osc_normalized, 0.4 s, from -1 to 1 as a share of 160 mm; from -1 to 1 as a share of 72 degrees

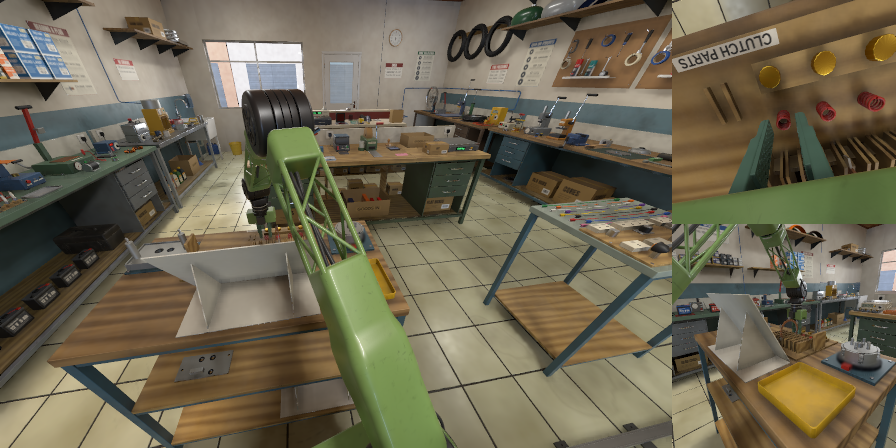R 906 147 30, 0 0 -100, -20 -98 0, 29. Base. Head -22 32. Camera 23 162 623, 78 -31 -54, -37 -93 0

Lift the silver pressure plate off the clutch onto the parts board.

[-0.045, -0.138, 0.355, 0.000, 0.000, 0.256, 0.44, 0.000, 0.000, 0.000, 0.000, 0.000]
